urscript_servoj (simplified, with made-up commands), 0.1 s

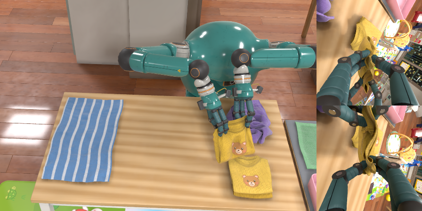R joints 151 78 -84 104 101 -68 41, 606 -114 955, 49 35 -80, 77 25 59, 2, tips 0 -12 143, 12 5 147, -12 10 146. L joints 158 43 -84 96 -96 93 104, 575 -21 960, 63 6 -77, 73 30 62, 1, tips 0 11 145, 12 -6 147, -12 -8 146. Torso joints 221. Base. Camera 1581 -403 1993, -73 5 -68, 5 100 2
right: servoj([2.6437, 1.3529, -1.4733, 1.8152, 1.7677, -1.1804, 0.7146])
right: rq_move(250)
right: set_thumb([0.000, -0.012, 0.143])
right: set_index([0.012, 0.005, 0.147])
right: set_middle([-0.012, 0.010, 0.146])
left: servoj([2.7635, 0.7574, -1.4575, 1.6781, -1.6818, 1.6303, 1.8074])
left: rq_move(253)
left: set_thumb([0.000, 0.011, 0.145])
left: set_index([0.012, -0.006, 0.147])
left: set_middle([-0.012, -0.008, 0.146])
set_torso([0.221])
set_base([0.000, 0.000, 0.0000])

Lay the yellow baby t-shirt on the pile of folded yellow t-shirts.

right: servoj([2.6321, 1.3041, -1.4608, 1.8114, 1.6734, -1.1754, 0.8370])
right: rq_move(255)
right: set_thumb([0.000, 0.016, 0.126])
right: set_index([0.012, -0.021, 0.130])
right: set_middle([-0.012, -0.014, 0.133])
left: servoj([2.7023, 0.8227, -1.4116, 1.7039, -1.7504, 1.5990, 1.6929])
left: rq_move(255)
left: set_thumb([0.000, -0.022, 0.124])
left: set_index([0.012, 0.022, 0.131])
left: set_middle([-0.012, 0.017, 0.132])
